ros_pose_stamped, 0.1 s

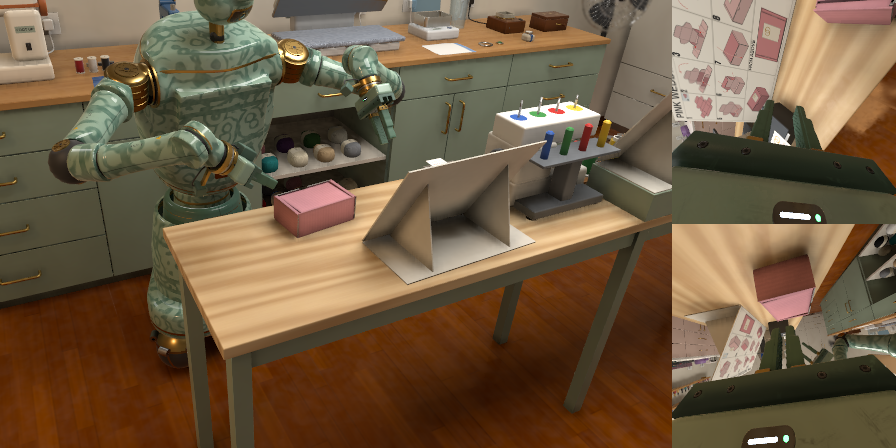R 583 -103 905, 3 80 -60, -100 4 0, 7. L 571 253 929, 67 -6 -74, -74 5 -67, 28. Base. Camera 1584 -719 1515, -66 54 -52, 61 79 5
right_pose: {position: {x: 0.5828, y: -0.1034, z: 0.9055}, orientation: {x: -0.620, y: 0.644, z: 0.313, w: 0.322}}
right_gripper: {position: 0.0072}
left_pose: {position: {x: 0.5706, y: 0.2531, z: 0.9294}, orientation: {x: -0.636, y: 0.683, z: -0.266, w: 0.242}}
left_gripper: {position: 0.0282}
base: {forward: 0.0000, left: 0.0000, turn_left: 0.000}

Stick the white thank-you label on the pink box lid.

right_pose: {position: {x: 0.5825, y: -0.1033, z: 0.9055}, orientation: {x: -0.620, y: 0.644, z: 0.313, w: 0.322}}
right_gripper: {position: 0.0086}
left_pose: {position: {x: 0.5601, y: 0.3029, z: 0.9221}, orientation: {x: -0.619, y: 0.683, z: -0.291, w: 0.259}}
base: {forward: -0.0001, left: -0.0001, turn_left: 0.000}
